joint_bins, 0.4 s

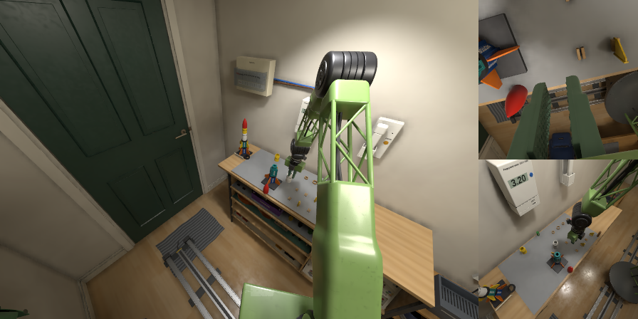R joints -1 46 110 0 24 33, 817 12 182, 0 0 -100, -53 -85 0, 18. Torso joints 819. Base. Camera 24 211 931, 76 14 -63, 18 -98 0

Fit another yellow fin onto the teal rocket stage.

143 133 165 127 87 115 44 128 128 128 128
